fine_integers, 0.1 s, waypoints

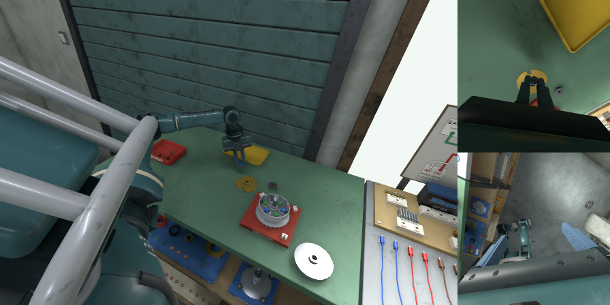R 384 -317 322, 0 0 -100, 0 -100 0, 110. L 402 537 75, 22 -14 -97, 97 -8 23, 14. Base. Camera 202 -155 633, 17 80 -58, 98 -18 4
38415,-31744,32158,31409,-29,1,11000,40188,53715,7517,21379,19362,954,1421,0,0,0

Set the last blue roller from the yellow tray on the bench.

38395,-31732,32222,31409,-28,7,11000,37821,48565,7553,19114,19724,-1165,0,-10,-50,12
